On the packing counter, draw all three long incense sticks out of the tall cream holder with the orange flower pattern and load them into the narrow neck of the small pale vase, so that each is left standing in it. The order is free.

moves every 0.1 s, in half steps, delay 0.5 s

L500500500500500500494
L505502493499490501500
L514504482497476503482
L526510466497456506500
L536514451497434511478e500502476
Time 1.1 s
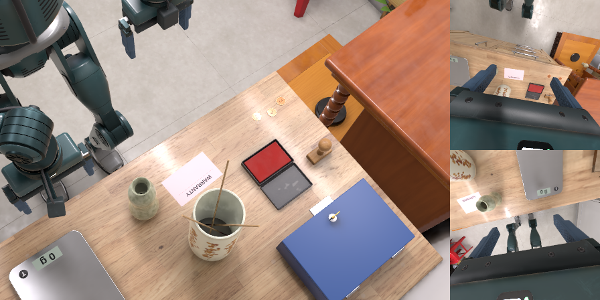C566 R449714321500600499420500440110e377673334 L489702395500600500579500561110e509661465

L543518440496420520500e501504472
L546518434493416528478e506512473
L544518433493416534500e513520475
L544516433490418539480e518526481
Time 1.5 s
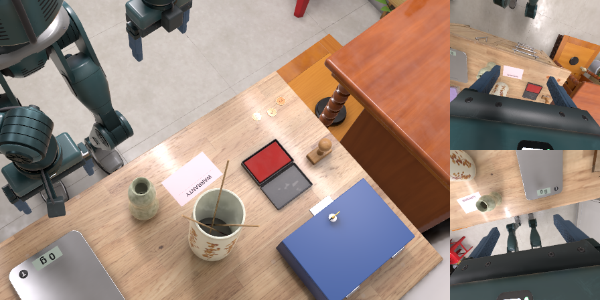C566 R449714321500600499420500440110e377673334 L491703393499600499572502569091e509661465

L545514430485420543500e522530488
L545514430482422546482e524534500
L545512430478424550500e526538508
L545510430472426550500
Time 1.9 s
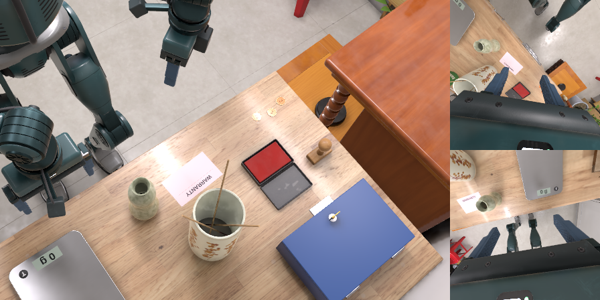C566 R449714321500600499420500440110e377673334 L499706380485598491522512597060e509662459

L547508430468428548500
L549506432465430548500
L550504433462432545500
L549504437462434542500
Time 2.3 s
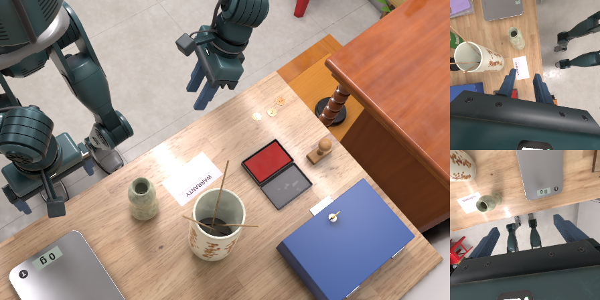C566 R449714321500600499420500440110e377673334 L508709366466588468461518590032e513668456

L541502450466444534500
L530500465473460524500e507512510
L518498481482476513500
L506498492
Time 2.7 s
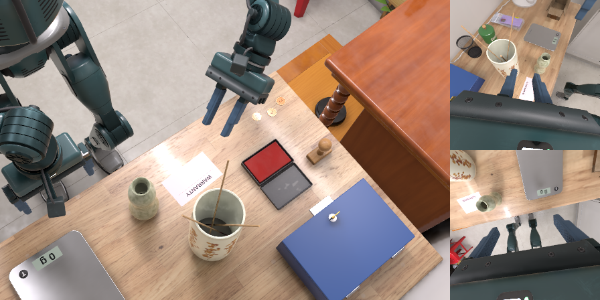C566 R449714321500600499420500440110e377673334 L518711352465564432417512554032e519677460

hold
hold
hold
hold
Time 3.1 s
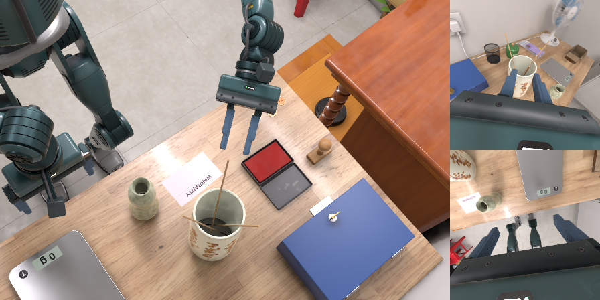C566 R449714321500600499420500440110e377673334 L526711342481541411402499521032e522683463

L499500499
hold
L499500499
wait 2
L499500499
L490504492
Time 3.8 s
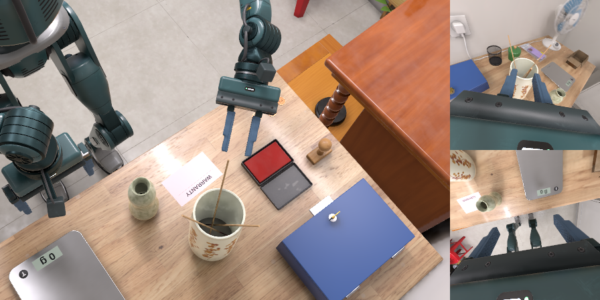C566 R449714321500600499420500440110e377673334 L527711341483540410402499518032e522683463

L482508484
L479514471499500501500
L481518461
L488518463
L493512471
hold
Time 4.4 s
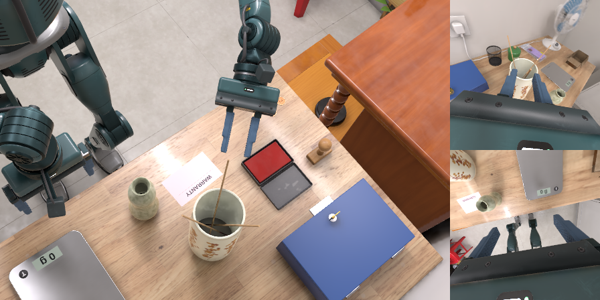C566 R449714321500600499420500440110e377673334 L526711341483540410402499518032e522682463

L499502496
hold
L500500500501500501468
hold
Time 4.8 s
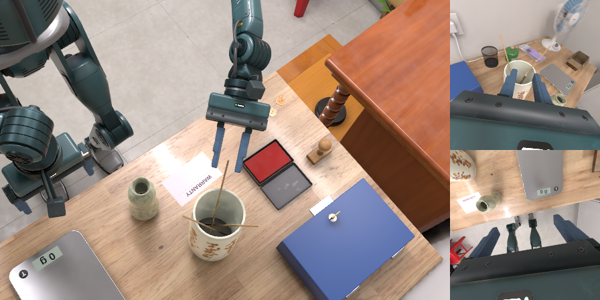C566 R449714321500600499420500440110e377673334 L522715333483539410402499518032e521684455

hold
hold
hold
hold
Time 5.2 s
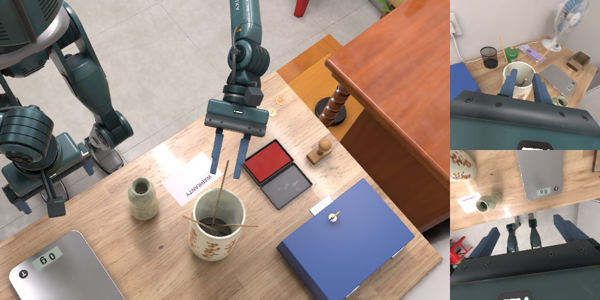C566 R449714321500600499420500440110e377673334 L522715332483539410402499518031e521684454

hold
hold
L501490504
L501474510
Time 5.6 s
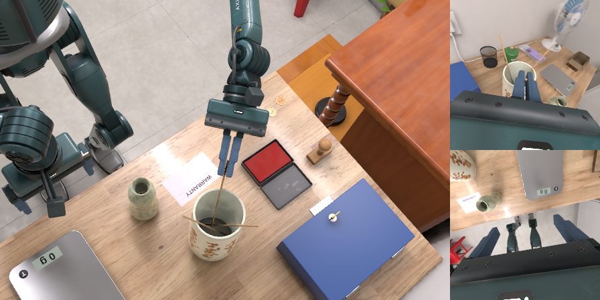C566 R449714321500600499420500440110e377673334 L522715332482539410402498518003e521684454

L501446513503500497500
L498420510509500495500
L489400499516500491500
L479394486520500487500
L469396477522502483500e444438450
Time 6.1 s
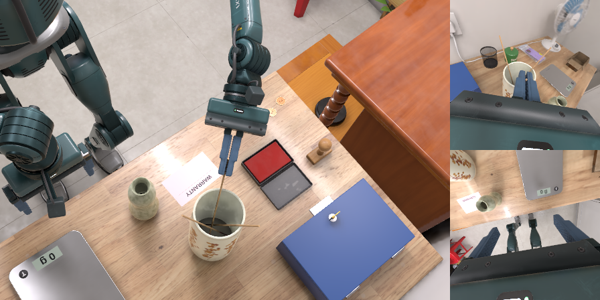C566 R449714321500600499420500440110e377673334 L522713333482539410402498518002e521683455

L457400474524504479500e444454440
L450404475521508476500e437458433
L445404475518512473500
L440406487513514472500
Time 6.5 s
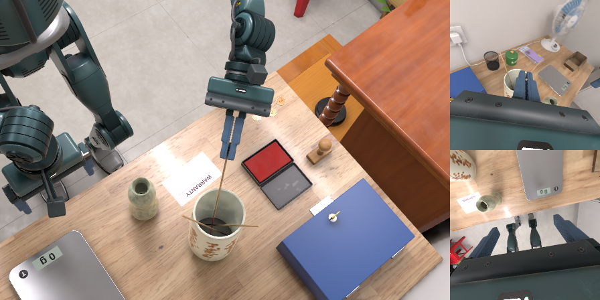C566 R449714321500600499420500440110e377673334 L521697334484547413402501519002e516673455

L437408505507518475500
L427426523502520482500
L408458532503522489500
L395488533507524499500
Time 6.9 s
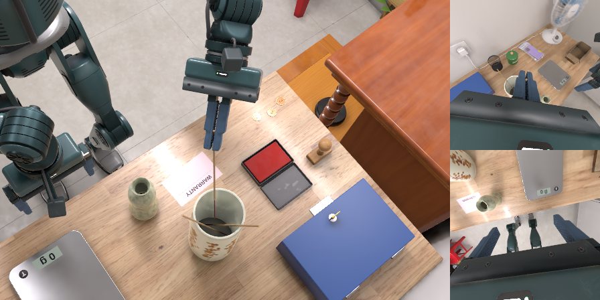C566 R449714321500600499420500440110e377673334 L512677329489562422404513524002e504662443

L394504531512526511500
L404524530515526519500e502496511
L419546530514522522500
L441556527512514519500
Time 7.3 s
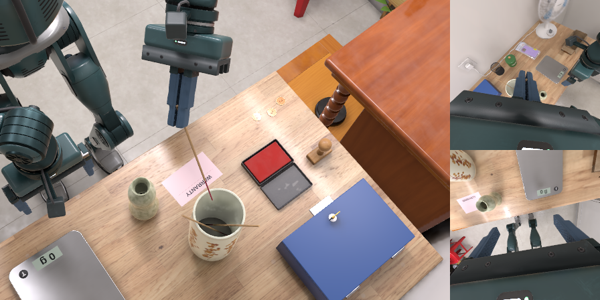C566 R449714321500600499420500440110e377673334 L498660330490568427411527537002e492655436

L461552519505506512500
L477534510501502504500
hold
hold
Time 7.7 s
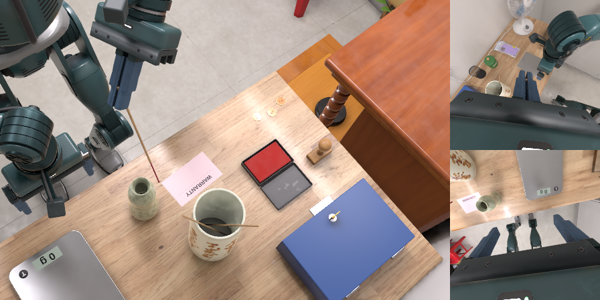C566 R449714321500600499420500440110e377673334 L477662337473572436417517554002e490652440

L500500500
hold
hold
hold
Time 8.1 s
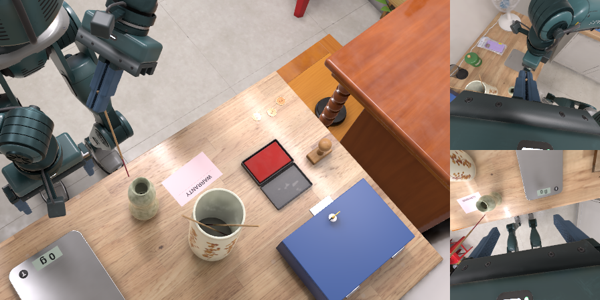C566 R449714321500600499420500440110e377673334 L469671340465572440419509558002e494653444

hold
L503500500
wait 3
L513506494
L526512487
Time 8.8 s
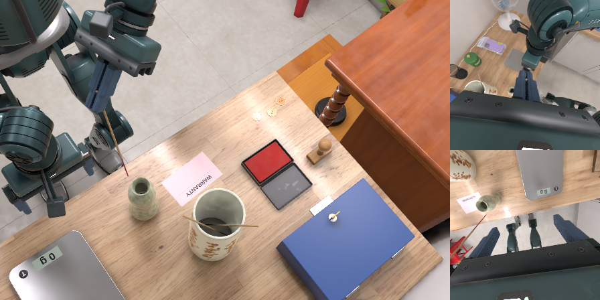C566 R449714321500600499420500440110e377673334 L469671340465572440419509558002e494653444

L532520482501500501500
L528524483
L519530488
L510536493
L506542497
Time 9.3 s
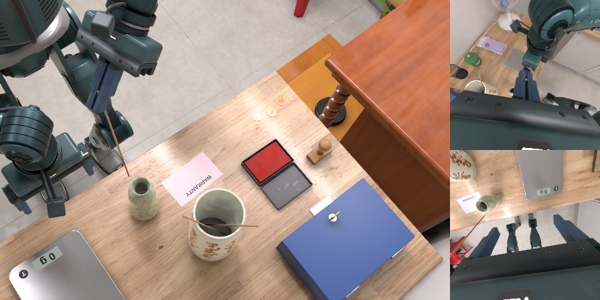C566 R449714321500600499420500440110e377673334 L470671340465572440419509558002e495653444

L506548497
L504562496e512510505
L506574497
L506582497
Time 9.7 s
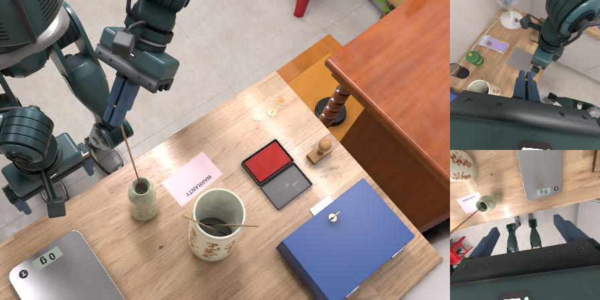C566 R449714321500600499420500440110e377673334 L476677337465572440419509558002e498657441

L507584496
L507580496
L506570497
L503552497
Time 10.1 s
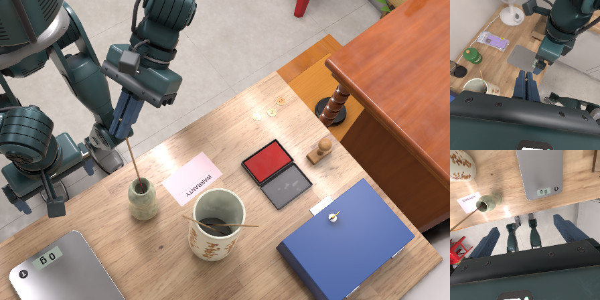C566 R449714321500600499420500440110e377673334 L477689336465572440419509558002e501660442

L501534499
L501516499
hold
hold
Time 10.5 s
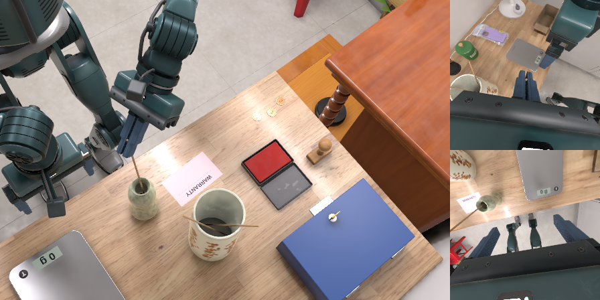C566 R449714321500600499420500440110e377673334 L478705335465572440419508558002e506665442

hold
L500500500501500499520
hold
L500500500500500500500
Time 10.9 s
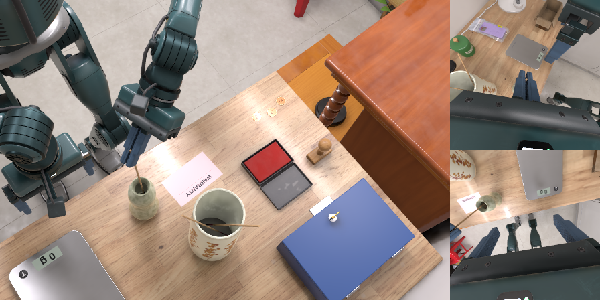C566 R449714321500600499420500440110e377673334 L479711335465572440419508558002e507667441

hold
hold
hold
L500490500
L500470500
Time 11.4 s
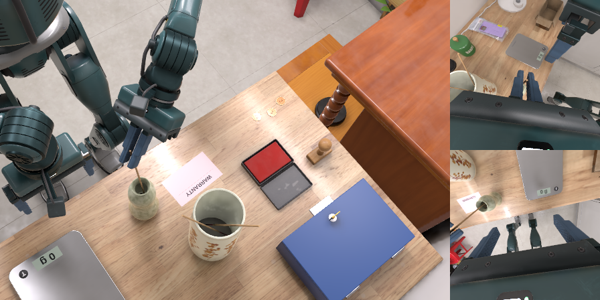C566 R449714321500600499420500440110e377673334 L479712335465572440419509558013e507666441

L512448492494496500503e490482507
L532434479486490499500e491484508
L560446462477486499506e503502503
L585482448473486497500e517526492
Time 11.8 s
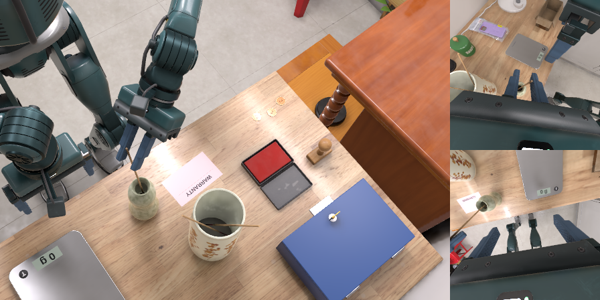C566 R449714321500600499420500440110e377673334 L479711335465572440419508558022e507667441

L596520443471486494500
L591542445469488493500
L570548458475490493500
L545542473482494495500
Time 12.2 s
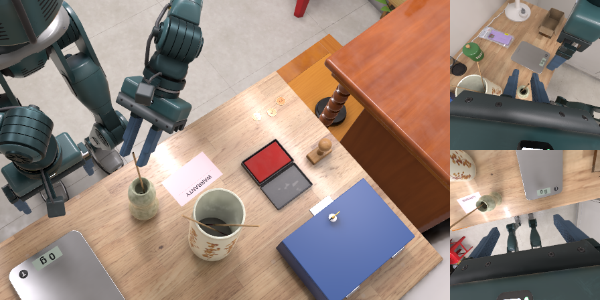C566 R449714321500600499420500440110e377673334 L483701332468568434416512554030e505664442

L525528486
L509514495496500498500
hold
hold
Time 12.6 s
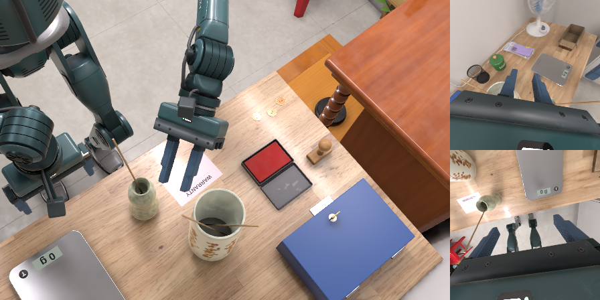C566 R449714321500600499420500440110e377673334 L501705321477554419413525542032e510672440

L500500500
L499504493
L495510483
L492520470
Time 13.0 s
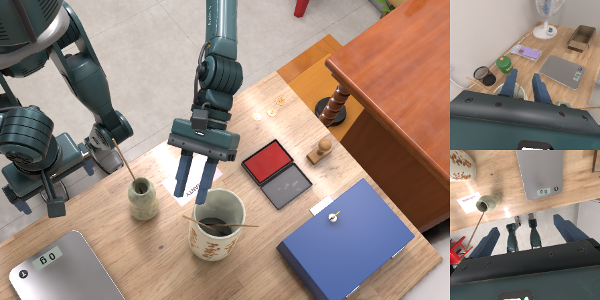C566 R449714321500600499420500440110e377673334 L506710318479549416413530539032e514678439

L492526459499498501500
L492528456
L492522464
L494512478499500499500
hold
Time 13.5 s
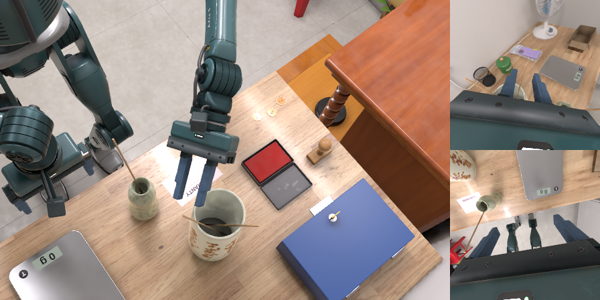C566 R449714321500600499420500440110e377673334 L506711317479550416413529539032e513679437

L501500499
hold
L500500500500500500468
hold
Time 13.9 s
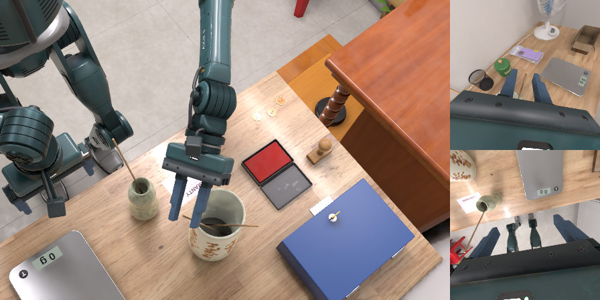C566 R449714321500600499420500440110e377673334 L504716308480549415412529538032e510684428

hold
hold
hold
hold
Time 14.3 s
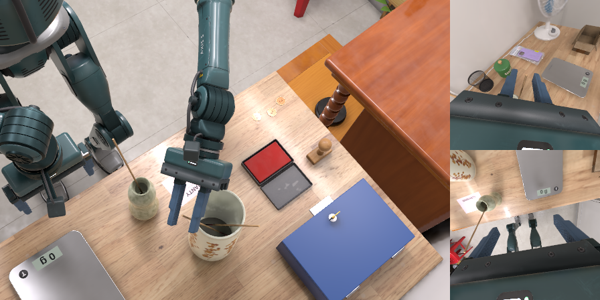C566 R449714321500600499420500440110e377673334 L504716307480549415412530538030e510684428

L497492500
L492476497
L489452494500500503500
L490426492500500508500
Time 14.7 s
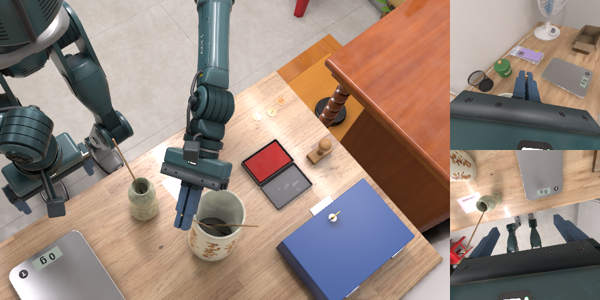C566 R449714321500600499420500440110e377673334 L504716307480549415413530538003e510684428

L500406492498498515500
L513396494498498521500
L521392500496498522500
L524392505493496522500e482482492
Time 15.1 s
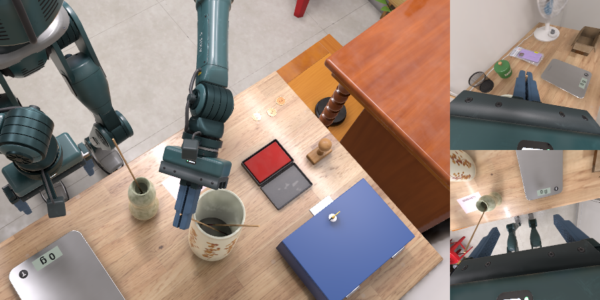C566 R449714321500600499420500440110e377673334 L503713307480549415412530538002e510683428

L519392512491494519500e483472502
L512392519489494512500
L496394525488492505500
L477400529489492497500
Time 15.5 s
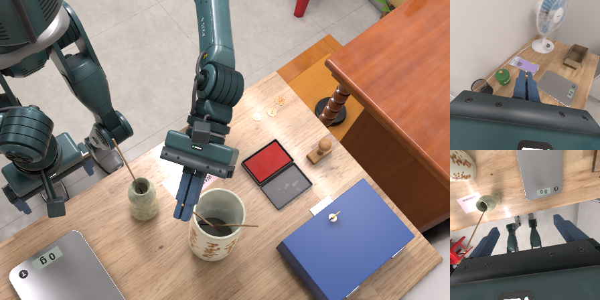C566 R449714321500600499420500440110e377673334 L504691306474544414409518537002e506679425

L453418534490492492500
L430444542493492493500
L420478548499490499500
L424508550504488510500
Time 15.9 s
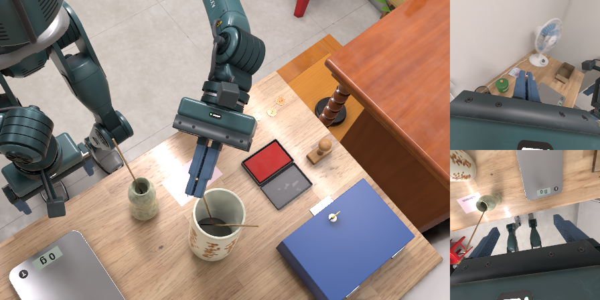C566 R449714321500600499420500440110e377673334 L507671309473537411406511533002e503674426

L438538542509490519500
L456562526511492525500
L470568514510496520500
L478556509505498512500
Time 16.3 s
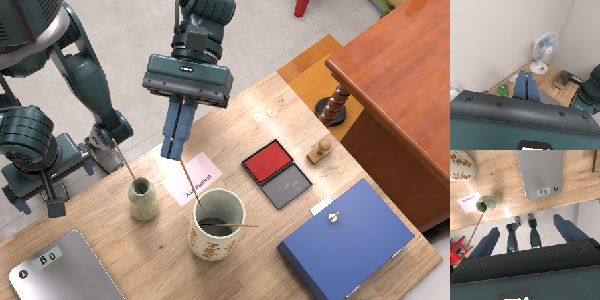C566 R449714321500600499420500440110e377673334 L494656318482532407404517525002e500660440

L485534508
L493514504501500501500
hold
hold
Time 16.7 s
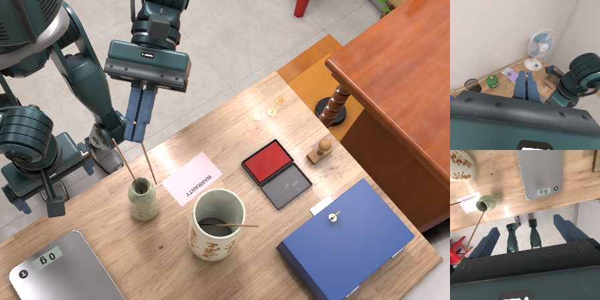C566 R449714321500600499420500440110e377673334 L484667324483535408402501519002e498654448

L494510500
L493522501
L496532501499500501500
L503536503500500503500
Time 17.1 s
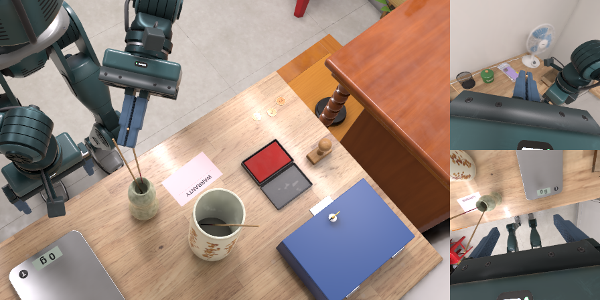C566 R449714321500600499420500440110e377673334 L482671325482536408402499519002e498654449

L504544504
L503550506
L500564506
L503576506
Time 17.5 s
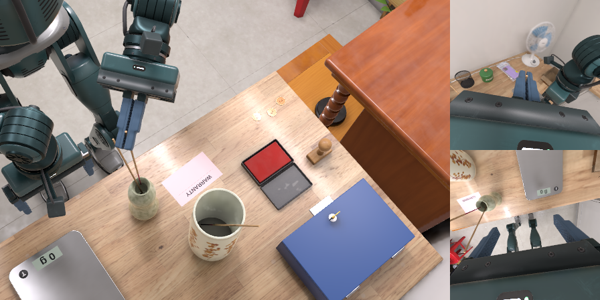C566 R449714321500600499420500440110e377673334 L481675325482536408402498519002e498654449

L501584507
L501582507
L501576507
L500566506
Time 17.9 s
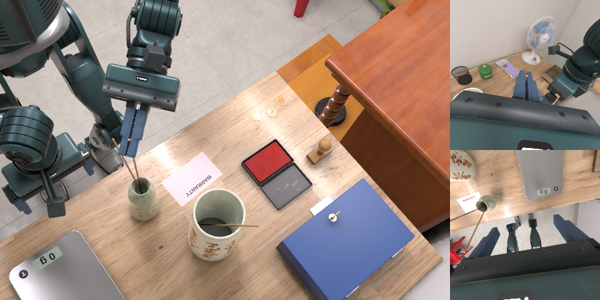C566 R449714321500600499420500440110e377673334 L481685326482535408402498519002e500656450

L498548504
L500532503
L500516503
hold
